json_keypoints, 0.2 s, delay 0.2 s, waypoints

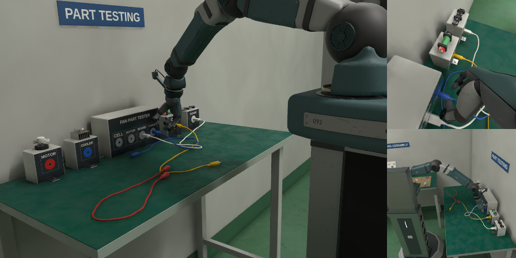R -41 -707 859, 55 -34 -76, -81 0 -58, 18, tips 17 24 106, 17 70 107, 7 44 74. Base. Camera 734 239 1148, -69 -69 -24, -70 71 -3
{"arm": {"points": [-106.9, -666.2, 950.9, -25.8, -707.1, 870.3, -56.7, -707.2, 848.2], "thumb": [16.7, 23.8, 106.1], "index": [17.2, 70.0, 107.3], "middle": [6.5, 43.5, 73.8]}, "base": [0.0, 0.0, 0.000]}

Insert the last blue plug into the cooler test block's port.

{"arm": {"points": [-70.9, -635.3, 990.1, 10.3, -660.4, 903.2, -21.1, -672.5, 885.7], "thumb": [16.9, 23.3, 106.2], "index": [17.3, 70.2, 107.3], "middle": [6.5, 43.6, 73.3]}, "base": [-0.1, 0.0, -0.001]}
